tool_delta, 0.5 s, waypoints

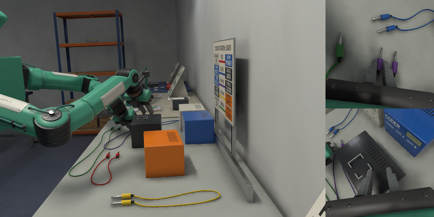R -77 255 1313, 32 77 55, 86 1 -50, 29. L -175 390 1579, 33 75 57, 94 -19 -29, 13. Base. Camera 1210, -1 18 98, 100 4 0

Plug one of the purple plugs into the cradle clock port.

R500500500 L513505480499500501487
